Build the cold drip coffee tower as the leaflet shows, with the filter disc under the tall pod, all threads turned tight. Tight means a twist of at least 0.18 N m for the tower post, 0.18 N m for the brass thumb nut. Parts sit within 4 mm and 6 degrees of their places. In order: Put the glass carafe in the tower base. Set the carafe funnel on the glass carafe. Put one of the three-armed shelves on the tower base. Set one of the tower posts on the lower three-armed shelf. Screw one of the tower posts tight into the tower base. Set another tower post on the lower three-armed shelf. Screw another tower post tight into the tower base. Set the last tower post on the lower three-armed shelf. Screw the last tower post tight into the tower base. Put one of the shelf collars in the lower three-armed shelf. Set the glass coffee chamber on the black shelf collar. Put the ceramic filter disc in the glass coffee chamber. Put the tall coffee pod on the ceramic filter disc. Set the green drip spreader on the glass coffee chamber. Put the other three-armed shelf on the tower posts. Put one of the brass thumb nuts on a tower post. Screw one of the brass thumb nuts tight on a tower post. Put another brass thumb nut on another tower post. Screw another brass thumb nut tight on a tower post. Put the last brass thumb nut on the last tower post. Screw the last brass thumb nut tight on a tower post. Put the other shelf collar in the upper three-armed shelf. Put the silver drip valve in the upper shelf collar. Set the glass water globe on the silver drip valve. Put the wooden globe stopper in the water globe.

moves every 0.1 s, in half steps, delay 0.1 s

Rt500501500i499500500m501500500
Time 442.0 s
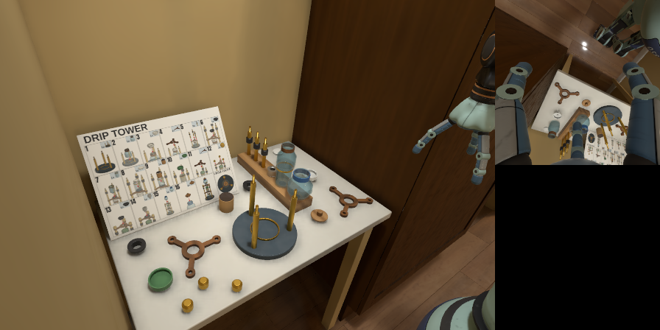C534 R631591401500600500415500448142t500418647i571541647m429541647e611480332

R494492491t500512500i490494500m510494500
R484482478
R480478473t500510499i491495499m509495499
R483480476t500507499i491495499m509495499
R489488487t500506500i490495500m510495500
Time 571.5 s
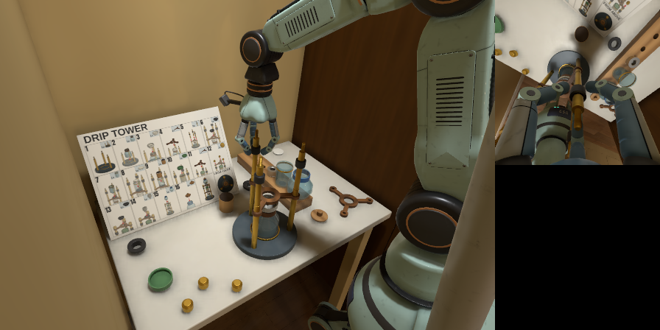C534 R511599417499600499572501570030t500477646i520511646m480511646e572499368

R500500500502386501500
R500500500500388500500
R500500500500388500500
R500500500500390500500
R500500500500390500500
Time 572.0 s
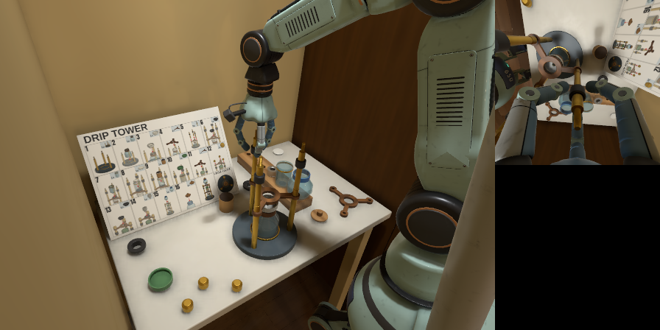C534 R511599417499600500473500596031t500477646i520512646m479512646e572499368

R500500500500388500500
R500500500500388500500
R500500500500388500500
R500500500502388501500
R500500500502390501500
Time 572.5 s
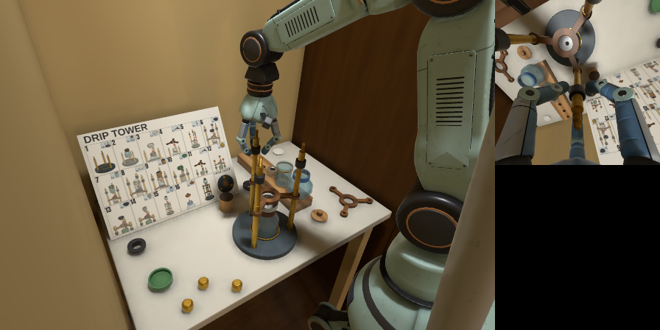C534 R511599417499600500403499524031t500477646i520512646m479512646e572499368

R500500500500386500500
R500500500500388500500
R500500500500398500500
R500500500500436500500
R500500500500476500500
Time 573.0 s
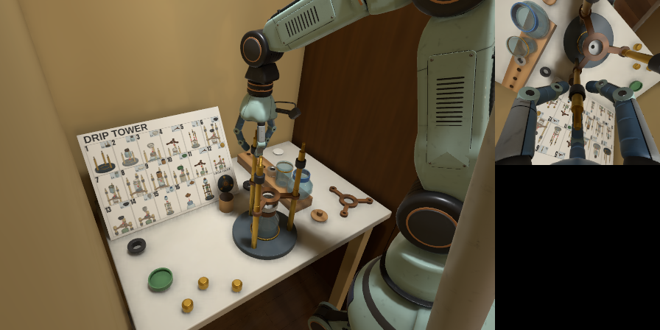C534 R511599417499600499427499431031t500477646i520512646m479512646e572499368

hold
R500500500
Rt500504500i496498500m504498500
R500500500500506500500
R500500500500510500500m504498500
R500500500500514500500t500504500i496498500m504498500
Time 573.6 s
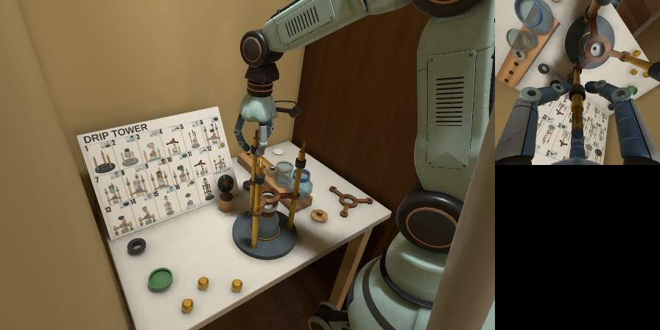C534 R511599417499600499429499429026t500479646i518510646m482511647e572499368

R500500500500520500500t500499500i496498500m504497500
R500500500500532500500t500502499i496498498m504497498
R500500500500548500500t500511495i486492492m514491492
R500500500500576500500t500519491i477488485m522486485
R500500500500600500500t500520489i475487483m525484482
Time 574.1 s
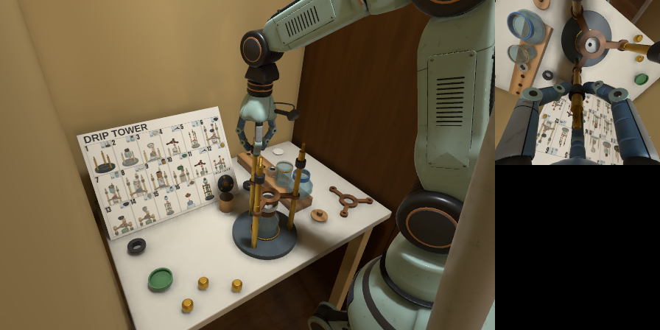C534 R511599417499600500413499451021t500481646i516508646m484510647e572499368

R500500500500610500500t500519490m524484483
R500500500498616499500
R500498500498616499500
R500498500500614500500i476488484
R500498500500614500500
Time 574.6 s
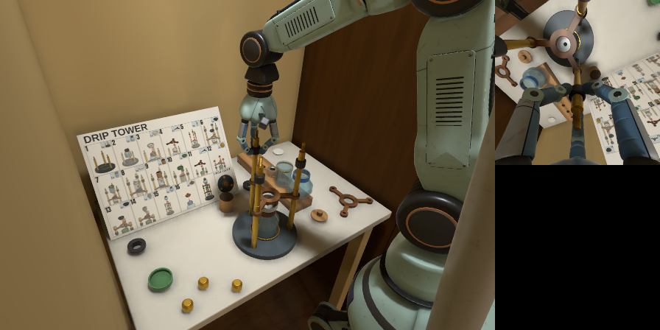C534 R511599417499600500413500550019t500482645i515508646m485510646e572499368

R500500500500610500500
R500500500500582500500
R500500500500552500500
R500502500500538500500
R500502500500538500500i475489484m523483483
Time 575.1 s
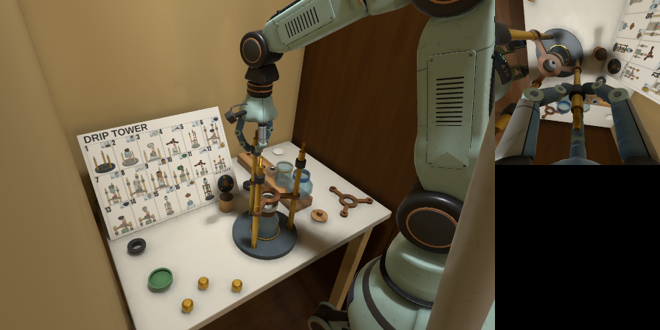C534 R511599418499600500479500598019t500482645i515508645m485510646e572499368

R500500500499536502500
R500502500499536502500
R498502499500536500500
R498500499498536499500m522482484
R498502499498538499500
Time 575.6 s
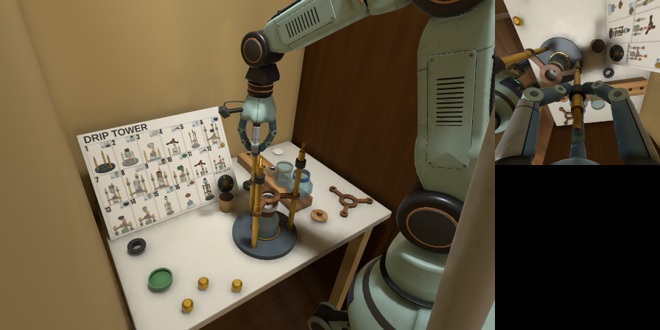C534 R511599418499600500514500599019t500482645i516507645m486510646e572499368

R498502499500536500500
R498500499500526500500i474491484m520480484
R498500499500518500500
R498502499500514500500i472492484m519479484
R500500500500496500500
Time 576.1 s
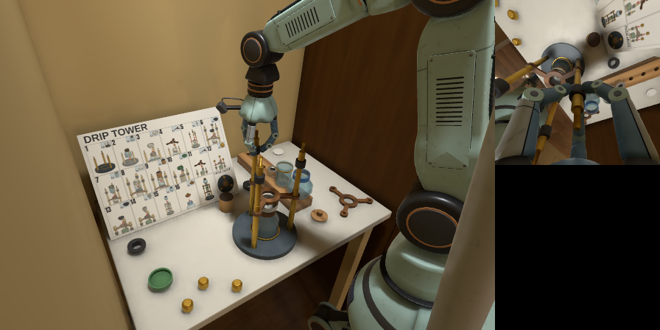C534 R511599417499600499541501591019t500482645i517506645m487511645e572499368

Ri472493484m518478484
hold
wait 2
R498500499t500512495i483494492m512486492
R498500499501500498500t500502499i497499499m502497499
Rt500498500i501501500m499501500
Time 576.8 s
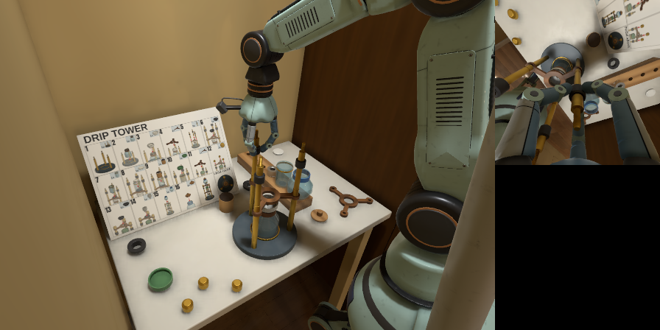C534 R511599418499600499538501592020t500482646i517507646m487511646e572499368

R500498500t500496500i503502500m497502500
R508480503500488500500t500492500i507505500m492503500
R517464507499470502500t500479501i519513500m478509500
R530478519497444500500i516512500m481508500
R536508536497422500500t500488500i511508500m487506500
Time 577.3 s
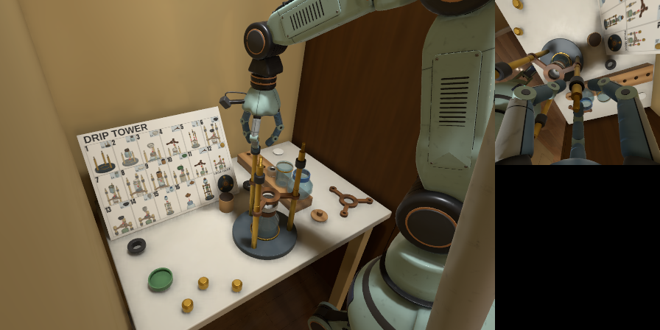C534 R514594419499600499522501597049t500466647i529515646m473517647e574498366

R520544558497422498500
R499570573497434498500
R483584579498448499500
R474592577500456500500
R474596570502450501500
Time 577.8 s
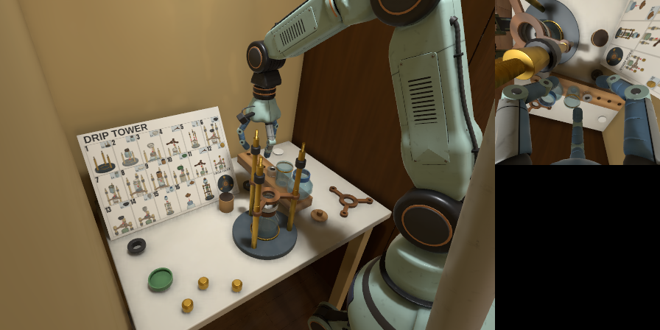C534 R514613439501600496457504590065t500459646i536520646m465521646e561507383

R477596563503440502500
R482596553505430503500
R487598545505424503500
R494598535504426505500
R497594525502436504500
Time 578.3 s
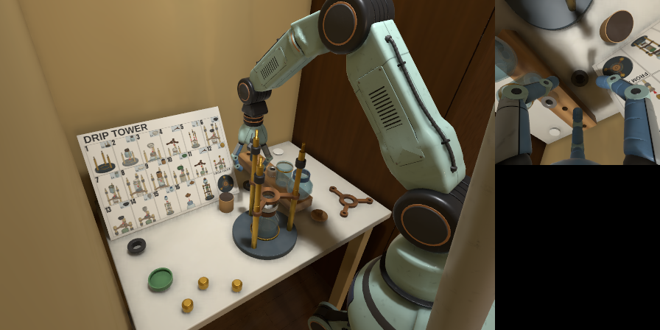C534 R510637452501600499414502551065t500459646i536520646m465521646e551519398

R498576513503460502500
R499552504503484502500
R500526500502496501500
R501508498
hold
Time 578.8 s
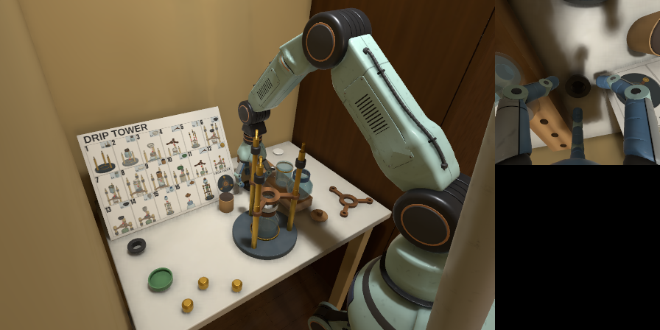C534 R510652455500600500404500528065t500459646i536520646m465521646e547528405

hold
hold
R497514500t500504500i496498500m504497500
R497528500
R497528500t500504500i496498500
R500520500t500504500i496498500m504498500
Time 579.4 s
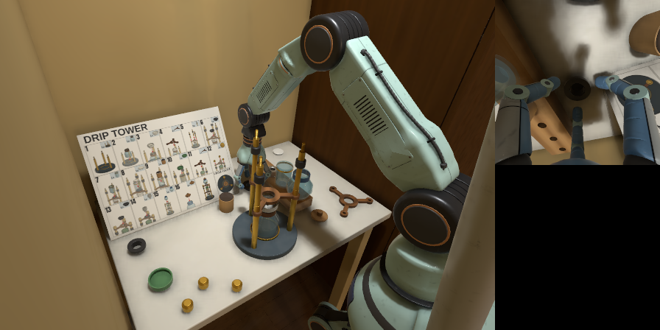C534 R510655455500600500404500528060t500462646i533519646m467519646e546530406

Rt500504500i496498500m504498500
Rt500504500i496498500m504498500
Rt500504500i496498500m504498500
R500502500t500504500i496498500m504498500
Rt500504500i496498500m504498500
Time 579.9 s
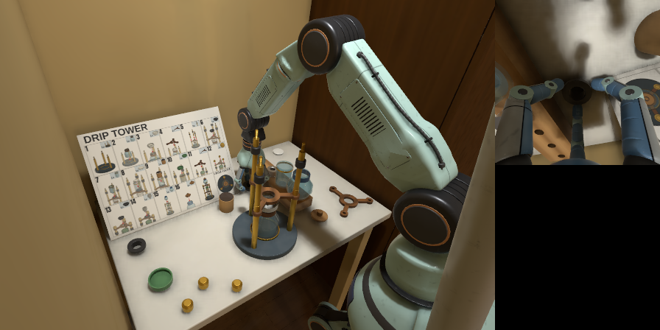C534 R510658455500600500404500528048t500468646i528516646m473516646e545531407

Rt500499500i496498500m499500500
Rt500502499i497499499m503498499
Rt500506498i493496497m508495497
Rt500511497i489494496m513492495
Ri489494496
R501494498
R501470496500498500500
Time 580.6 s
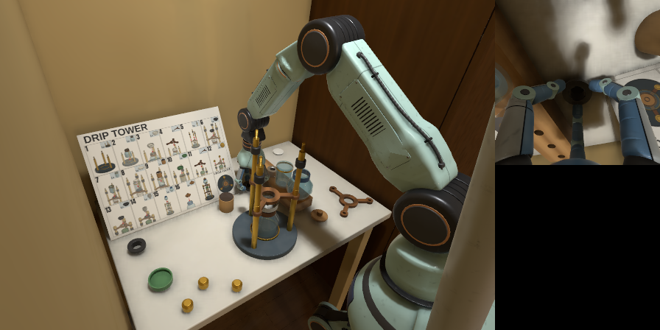C534 R510658455500600500404500528042t500470646i525514646m474515646e545532407

R503440492500496500500
R508412481500486500500
R516396467500476500500
R527396458500466500500
R540398455498456499500
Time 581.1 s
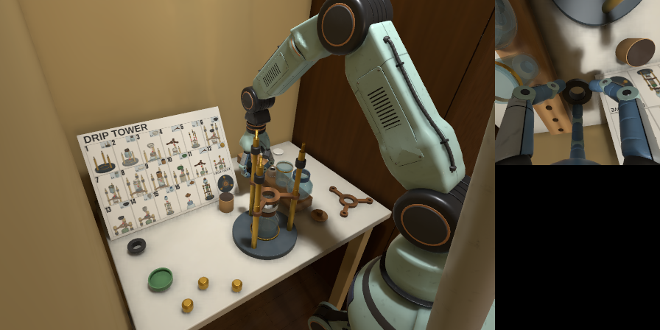C534 R514634448499600501401499511042t500471646i525514646m474515646e554516394

R547404452498450499500
R544406448498448499500
R541408443498454499500
R537408435498460499500
R531408429498466499500
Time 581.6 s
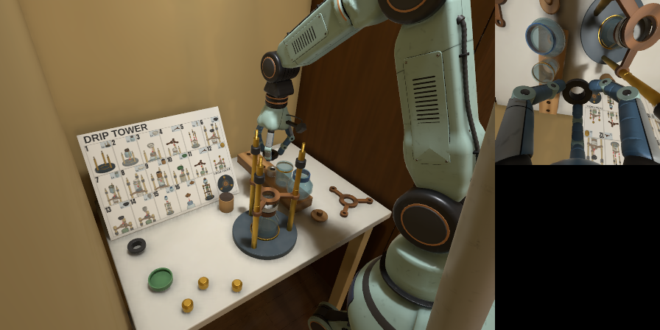C534 R525608433499600501406499467042t500471646i525514646m474515646e571500373

R524412426498470499500
R518416420498468499500
R509426418498462499500
R491464423498450499500
R473510434497446498500
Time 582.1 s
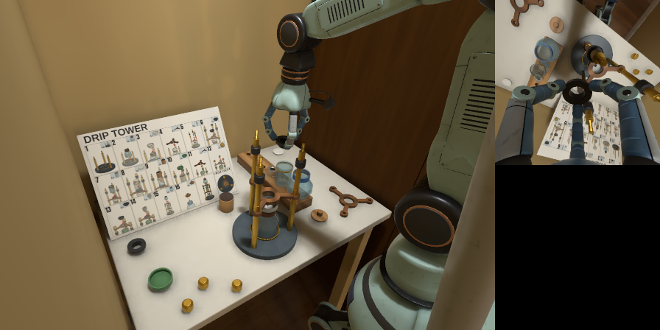C534 R529589413498600501420499441042t500471646i525514646m474515646e585495356

R463556449497472498500
R463590466498508499500i490493496
R472604477500530500500
R482602487499538502500
R492578494499528502500
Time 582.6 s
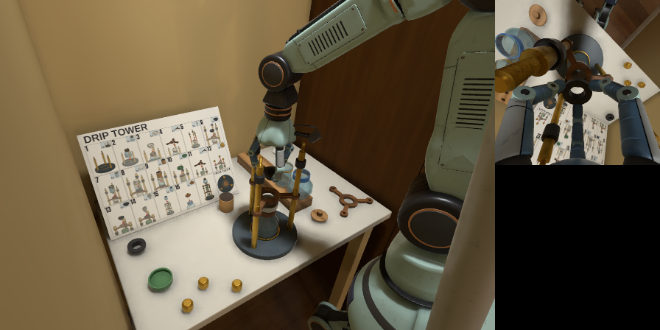C534 R521609402500600500422500437042t500470646i525514646m475515646e581496360

R498550499
R502524501
R502508501
hold
hold
hold
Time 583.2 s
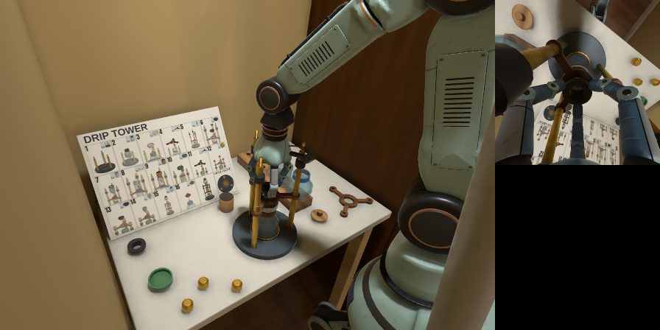C534 R520618402500600500417500444042t500470646i525514646m475515646e574498365

R500502500
R500504500
R500506500
R500508500
R500508500
R502510501
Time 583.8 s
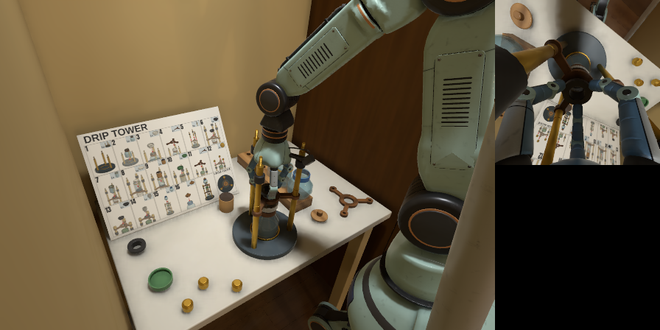C534 R520620402500600500417500444042t500470646i525514646m475515646e573498366

R502510501
R500510500
R500508500
Ri489495496m510492496
hold
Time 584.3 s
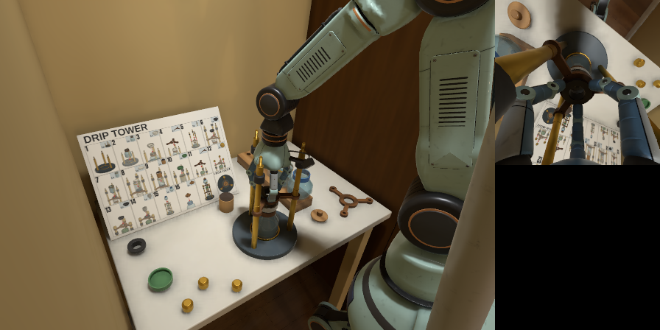C534 R521622402500600500417500444042t500470646i525514646m475515646e572499367

hold
Rt500505498i494497498m505496498
Rt500499500i500499500m501500500
Rt500498500i502501500m498501500
Rt500496500i504502500m497502500
Rt500490500i510506500m490506500
Rt500486500i515510500m485509500
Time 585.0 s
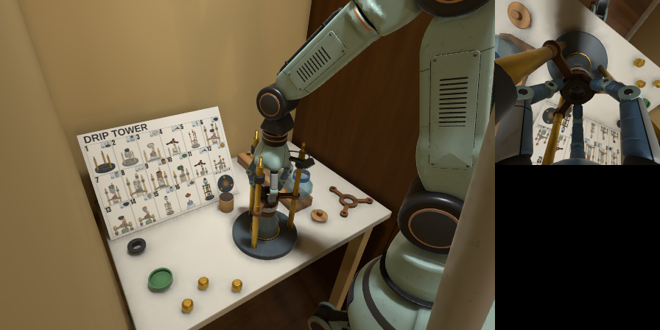C534 R521622402500600500417500444048t500466646i527515646m473516646e572499367

Rt500490500i515510500m487507500
Ri507505501m494503501
Ri501501501
hold
Ri498499500
hold
R500484500
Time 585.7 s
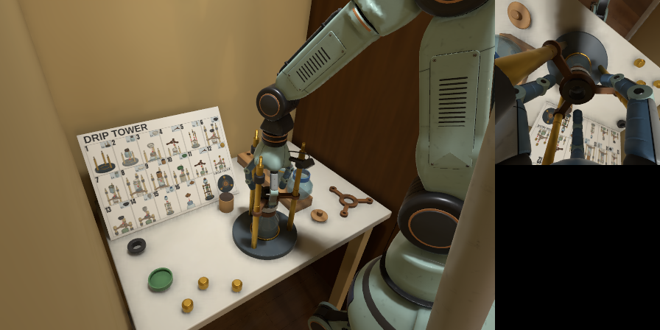C534 R521622402500600500417500444076t500455646i540523647m460523647e572499367

R501456498502496501500
R507428500502482501500
R519408501502462501500
R533402509502472504500
R548410519502508504500
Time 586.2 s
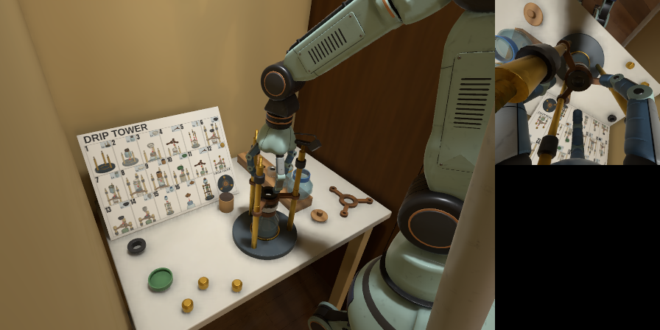C534 R523608402498600501426500433075t500455646i540523647m460523647e582496360

R544436539500542503500
R529470560499568502500
R515506579498568499500
R510536593498548499500
R512554597498524499500
